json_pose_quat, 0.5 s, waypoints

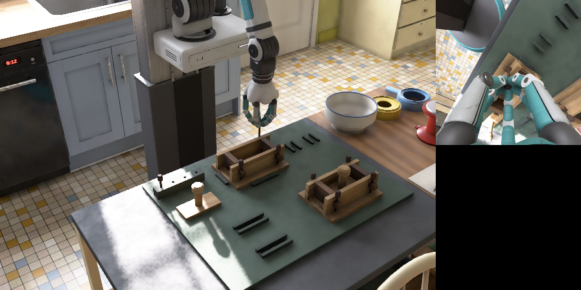R 407 10 136, -3 0 -100, 94 -33 -3, 9, tips 0 -14 146, 12 -4 146, 7 9 146, -7 10 146, -13 -4 146. Base. Camera 1406 -825 956, -68 46 -57, 57 82 -2
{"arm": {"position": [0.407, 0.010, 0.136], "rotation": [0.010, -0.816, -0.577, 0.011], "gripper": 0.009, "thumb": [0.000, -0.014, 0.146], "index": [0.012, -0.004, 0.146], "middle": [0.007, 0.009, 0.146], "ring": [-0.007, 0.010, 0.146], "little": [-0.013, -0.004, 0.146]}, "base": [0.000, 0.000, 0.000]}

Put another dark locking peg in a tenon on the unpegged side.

{"arm": {"position": [0.408, 0.010, 0.102], "rotation": [0.009, -0.816, -0.578, 0.010], "gripper": 0.000, "thumb": [0.000, -0.005, 0.141], "index": [-0.002, 0.001, 0.138], "middle": [-0.002, -0.002, 0.137], "ring": [0.000, -0.002, 0.138], "little": [0.001, 0.001, 0.137]}, "base": [0.001, 0.000, 0.000]}
